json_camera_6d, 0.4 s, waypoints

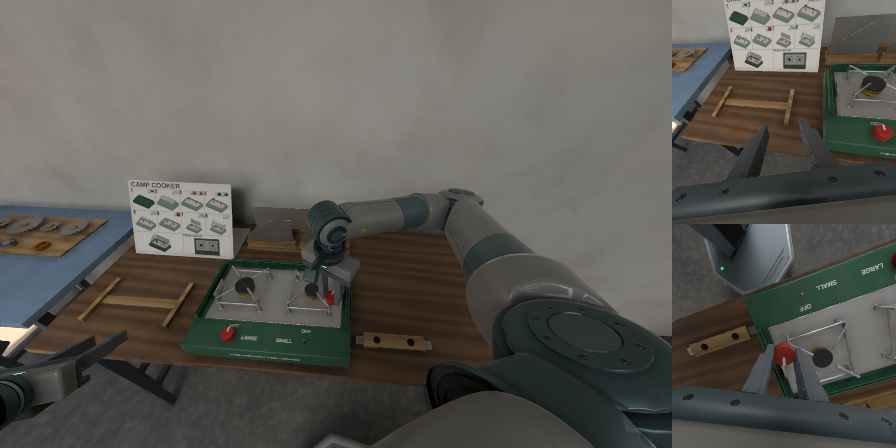R -12 194 612, 1 75 66, -85 -34 40, 32. L -510 257 504, -15 1 99, 98 -13 15, 52. Base. Head -32 40. Camera 717, 0 -76 -65
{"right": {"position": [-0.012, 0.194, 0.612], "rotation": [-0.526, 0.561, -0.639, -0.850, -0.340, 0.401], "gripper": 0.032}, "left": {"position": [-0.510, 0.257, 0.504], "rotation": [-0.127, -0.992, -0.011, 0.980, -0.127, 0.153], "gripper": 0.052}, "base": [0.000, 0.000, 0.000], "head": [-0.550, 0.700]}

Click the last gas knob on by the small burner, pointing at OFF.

{"right": {"position": [-0.080, 0.263, 0.583], "rotation": [-0.276, 0.627, -0.729, -0.961, -0.182, 0.207], "gripper": 0.000}, "left": {"position": [-0.510, 0.257, 0.504], "rotation": [-0.125, -0.992, -0.010, 0.980, -0.126, 0.153], "gripper": 0.052}, "base": [0.000, 0.000, 0.000], "head": [-0.549, 0.700]}
